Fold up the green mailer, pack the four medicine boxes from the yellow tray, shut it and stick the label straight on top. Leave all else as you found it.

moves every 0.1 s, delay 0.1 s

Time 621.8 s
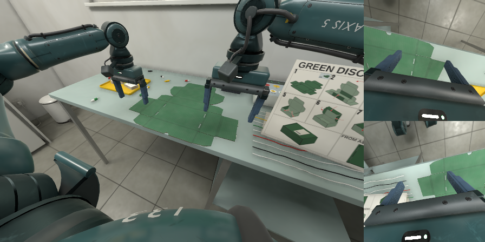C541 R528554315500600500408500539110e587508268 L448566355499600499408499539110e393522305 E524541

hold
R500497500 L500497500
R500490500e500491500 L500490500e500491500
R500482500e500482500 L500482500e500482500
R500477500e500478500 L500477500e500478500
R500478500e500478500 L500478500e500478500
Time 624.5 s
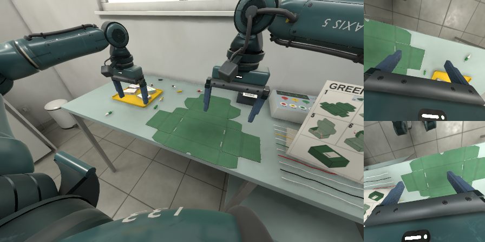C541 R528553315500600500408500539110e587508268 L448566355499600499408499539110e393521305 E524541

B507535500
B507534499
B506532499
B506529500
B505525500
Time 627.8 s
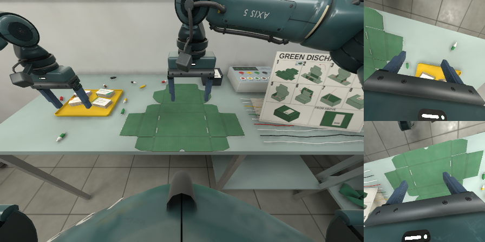C546 R505558326500600500400500499086e573510301 L405569330498600499400498499086e372519262 E500546

R545519513500500499460 L515513513501500500460
R546519514500500499460e532509488 L515514514501500501460
R546519514500500499460 L515514514500500501460
R545518514500501499460 L515513513500500500460
R545519513500501499460 L516513513501500500460
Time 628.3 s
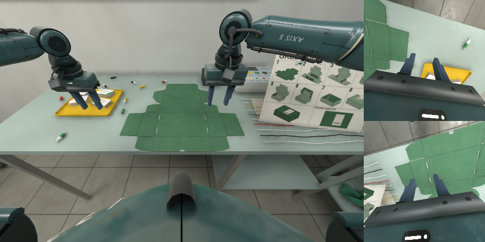C546 R530568333501600500400501499041e593517296 L413577337497600499400497499041e377518271 E500546

R546519513500500499464 L515514513501500500464
R546519514 L514515513e512500515
R545518514500500499500 L512517512500500501500
R544519513 L511519510
R543523512 L508522507
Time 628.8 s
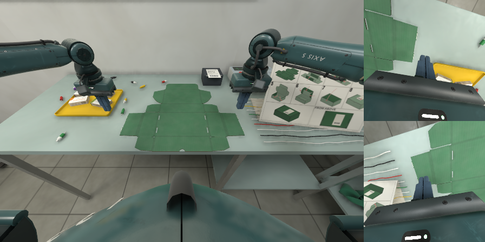C546 R555579341502600500400502499000e606524288 L421585344497600500400497499000e384519280 E500546

R539527512500500499500 L505523505
R527536509e507511494 L503524503
R514542504 L502522501
R506527501 L500514500
R502508500
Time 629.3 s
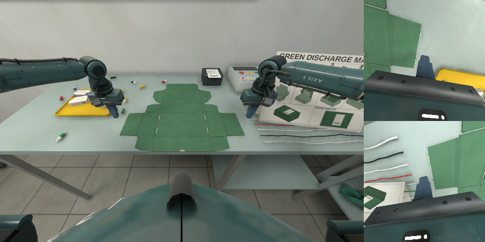C546 R570597346503600499400503499000e611531284 L423597346496600500400496499000e386524284 E500546

hold
R499500500
hold
hold
R498515502 L501516500
R497529504500500499500 L501531500e504510506
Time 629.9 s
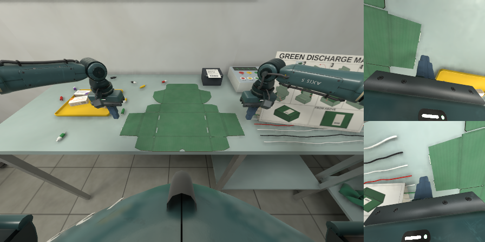C546 R570598346503600500400503499000e611532284 L423598346497600500400497499000e386524284 E500546

R498527503 L500529501
R500516501 L500517501
R500508500 L500508499
hold
hold
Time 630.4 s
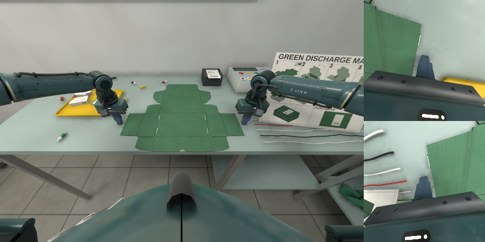C546 R569607348504600500400504499000e609536287 L423608347497600501400497499000e387529287 E500546

R496503499500500500500 L505503499
R491501499 L510501499
R487501499 L514501499
R488500499 L512500500
R491493500 L508494500
R492485500500499500500 L507485500500500500500
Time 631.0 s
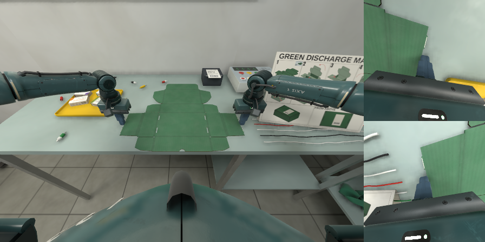C546 R566607347505600500400505500000e608536287 L427608346496600500400496499000e389528288 E500546

R489477500500499496500 L510477500500500504500
R485473498500500491500 L515473499500501509500e516479509
R479473493500500488500 L521473493500501513500e522476512
R473475487500499486500 L527475486500500514500
R466480484500499486500 L534481483499500514500
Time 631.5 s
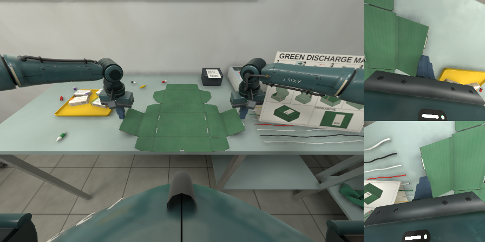C546 R562595346520598500402520500000e603530291 L431596345480598500402480499000e395520290 E500546

R465485487499499488500 L534485486499501512500
R480486503499499496500 L520486503499501504500
R497484522500500506500 L503484522500500494500
R501489535500500513500 L499489536500500487500
R498501541500500516500 L502500542500500484500
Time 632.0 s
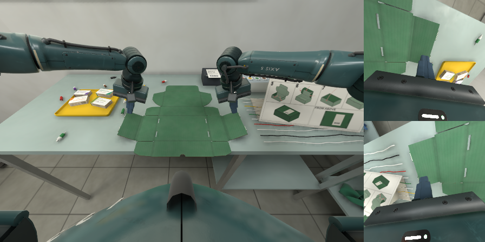C546 R551585346532595501405532499000e592524298 L442586345468595500405468499000e406514296 E500546

R497513543500500516500 L504513544500500484500e510518509
R497522539500500514500 L504522539500500485500
R497534525500500509500 L504533525501500490500
R497541511501500504500 L503541512
R499528504 L501528504501501499500
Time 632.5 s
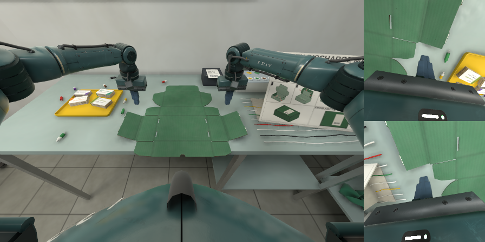C546 R549594365507600499400507500000e585533302 L443594365494600499400494499000e411526301 E500546

hold
R500500499
L500500500
R500503501 L500503501
R501513504 L501513503
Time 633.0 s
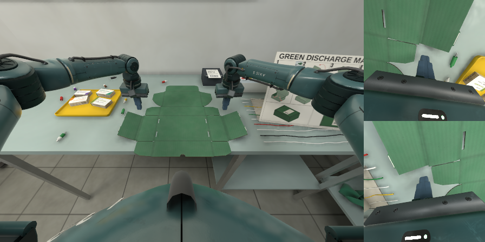C546 R549601366506600501400506500000e585536302 L443601366495600500400495500000e411530301 E500546

R500523506 L502522504500499500500
R495517504500499501500 L506517503
R490505501 L510506501500500500500
R487501500500500500500 L513501500
R489500501 L511499500e507495502
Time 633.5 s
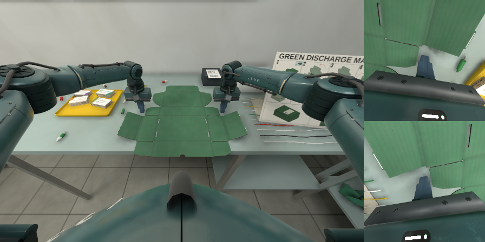C546 R547607368505600501400505499000e581540303 L446608368495600500400495499000e415534303 E500546

R493493500 L507493500
R493485500 L507485500
R489478500 L511478499
R488479499500499502500 L511479499
R499495499500499505500 L501496500500501496500
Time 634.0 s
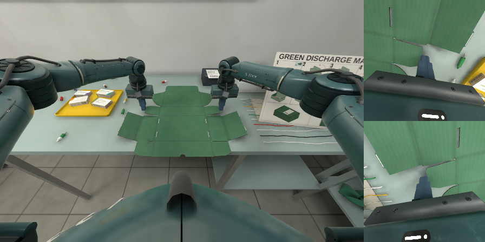C546 R545602368507600500400507500000e580537304 L448603368494600500400494499000e416531303 E500546

R511514500500499507500 L489514500500500493500
R511521500500500508500 L489521500500500492500
R503517500500500507500 L496517501500500493500
R495509500500500506500 L504509500500500494500
R492502500500500506500 L507502500500500494500
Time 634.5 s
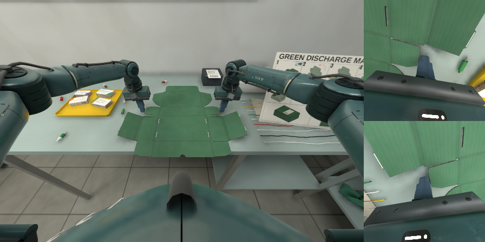C546 R547607368496600500400496499000e584541302 L446607367504600500400504499000e412535302 E500546

R493496500500500510500 L507496500500500489500
R493492500500500516500 L507491500500500484500
R491490500500500519500 L509489500500500482500
R490489500500500518500 L511489500500500482500e488504494
R487488500500500516500e508501496 L513488500501500484500
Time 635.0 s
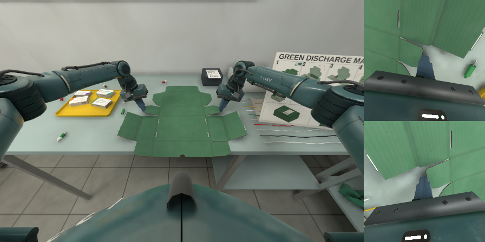C546 R544604368474596500404474499000e589544300 L449605368526597500403526499000e406538299 E500546

R484489500500499513500e504500497 L516488500501501487500
R479489500500499508500 L521488500500501492500
R478488500500500502500 L521488500
R474488500500500498500 L525489499500500502500
R472493500500500495500 L528493500500500505500
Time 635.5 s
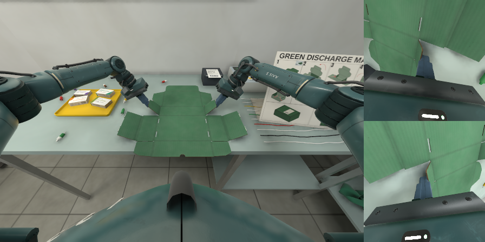C546 R535597368456590500410456499000e590543299 L457598368544590501410544499000e404538298 E500546

R471499500500500494500 L529499500500500506500
R472504500500500493500 L528504500500500507500
R474511500500500492500 L526511500500500508500
R478517500500500492500 L523517501500500508500
R483522500500500492500 L517522500500500508500e525502508
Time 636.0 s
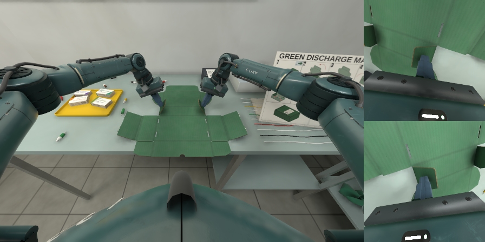C546 R520598368468595500405468499000e578540304 L473598368533595501405533499000e416535304 E500546

R489522500500500492500 L511523500500500508500
R495514500 L505514500
R498501500500500499530 L501501500
R500483500 L499481500
R500463497500500499540 L496460497500500500500
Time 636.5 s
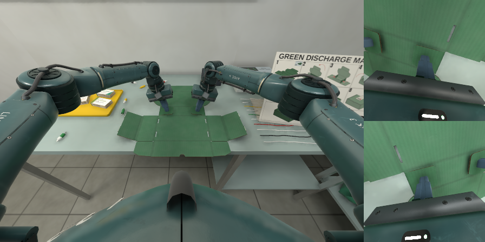C546 R515605368478598500402478499000e570542307 L478606368522597501403522499000e425537306 E500546

R498462484501500495540 L496457483501499502500
R493476470500500489540 L498469467502499503500e471470489
R490497464500500486540 L499484456503500504500e470473487
R487514464500500487540 L501494449503500505500e474480487
R489530475500500491540 L502499447503500506500e480483488
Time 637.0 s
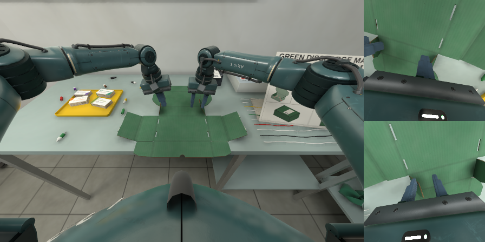C546 R513592357492600501400492499044e573532306 L477589355518598504402518499000e413523301 E500546

R492538489499500496540 L502499448503499505500e485482489
R495534497499500500538 L502499448503499505500e489483490
R498524499 L502499447503500505500e494484492
R500512500 L502499447503500506500e499485494
L502502449502499506500e505486497
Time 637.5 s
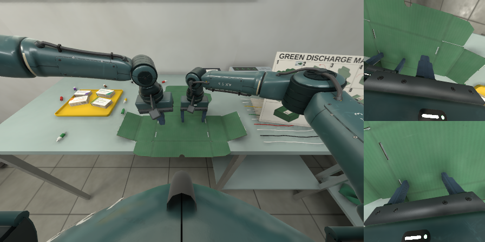C546 R509607350499600501400499499089e569538307 L478588326508599511400508500000e405514296 E500546

L504511452502499505500e511491502
L506520455502500504500e517497507
L508531462e522508512
L508537472e523515514
L506525485e515512510
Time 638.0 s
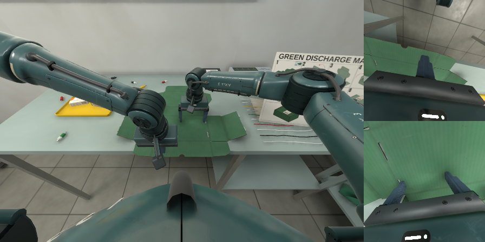C546 R509607350500600501400500499100e569538307 L481596301500599516400500499000e412510298 E500546

Le505504503
L500501501
hold
hold
hold
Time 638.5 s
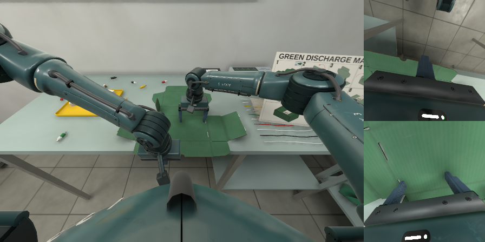C546 R509607350500600500400500499100e569538307 L482602296500599516400501499000e416513300 E500546

L500500502
L500500503
hold
hold
hold
L499515507506500501500
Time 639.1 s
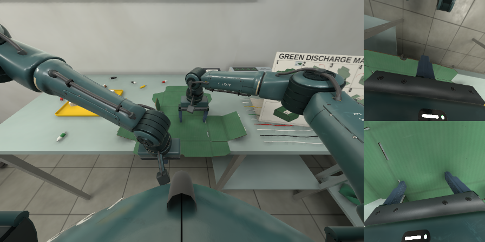C546 R509607350500600500400500499100e569538307 L482602297500599516400501499000e416513300 E500546

L498528513513500501500
L499532514515500500500
L499528513513500500500
L499512511508501500500
L500495509
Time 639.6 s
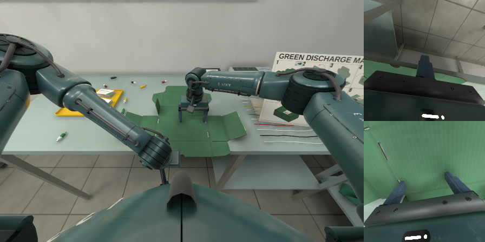C546 R509607350500600500400500499100e569538307 L482615302499593536400500499000e422522304 E500546

L500482507500500499500
L500474509500500497500
L501471514501500495500e481478489
R502511499 L501470519501500493500
L502473526500500490500
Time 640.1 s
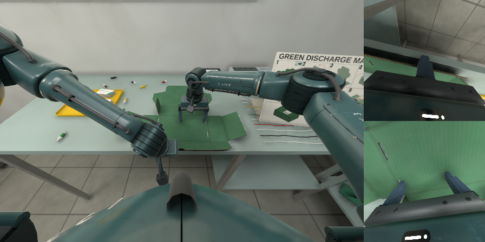C546 R509607351500600501400500500100e569538307 L482604307505593538400505500000e417515301 E500546

L501479530499500488500
L501486534495501488500
L500493535490502488500
L500500536488503490500
L501508534488504493500e497512502
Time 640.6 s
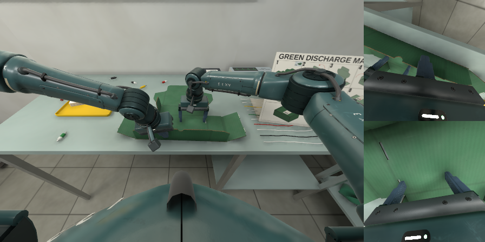C546 R509607351500600501400500500100e569538307 L482596322525593527403526500000e401514294 E500546

L501516529489503496500
L501517519492502498500
L499500497500500500500
L497486478508498503500
L488488463506498506500
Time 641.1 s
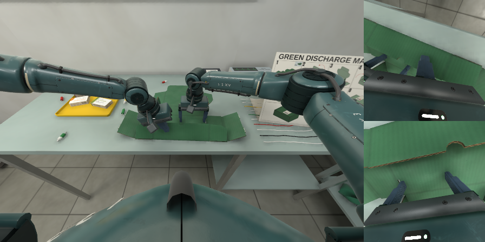C546 R508607350500600501400500500100e569538307 L481598328529594516404529500000e401519295 E500546

L477497459502499507500e486484485
L465508470499500506500e478494481
L457513484499500505500
L457514499499500503500e466518476
L463511513e471520478
